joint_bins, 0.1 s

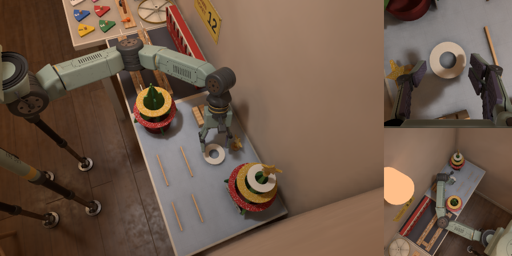R joints -19 83 71 80 83 90 44, 760 -292 61, -11 -41 -91, -97 26 0, 74. Torso joints 575. Base. Camera 533 -574 859, 19 41 -89, 94 -34 4

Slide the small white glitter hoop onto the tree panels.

128 127 129 128 129 127 128 205 128 128 128 128
